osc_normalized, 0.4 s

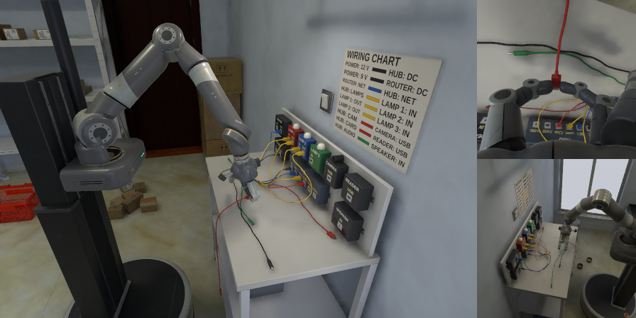R 589 5 69, 19 8 -98, -34 94 2, 9, tips 0 -18 158, 30 126 156, 0 15 160, -30 124 157. Camera 507 -860 671, 4 89 -45, 100 -4 -1

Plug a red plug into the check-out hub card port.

[0.450, 0.135, 0.096, 0.026, 0.008, -0.064, 1.00, 0.000, 0.000, 0.000, 0.000, 0.000, 0.000, 0.000, 0.000, 0.000, 0.000, 0.000, 0.000]
